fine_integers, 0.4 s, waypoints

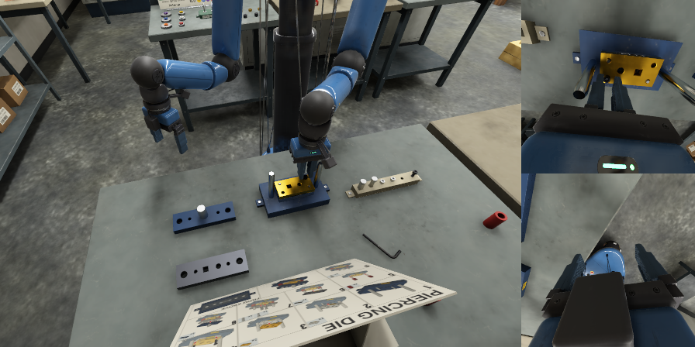R 428 -416 117, 6 -4 -100, -50 -87 0, 94. L 524 -4 84, 1 -1 -100, 18 -98 1, 18. Base. Camera 989 -113 645, -64 -3 -77, -2 100 -3
42785,-41619,11664,30166,-8019,1115,9400,52434,-441,8447,31211,2906,172,1753,0,0,0

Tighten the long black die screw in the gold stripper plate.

42748,-41625,11651,30165,-8018,1115,9400,52434,-467,8433,26466,16756,151,1753,4,-9,0
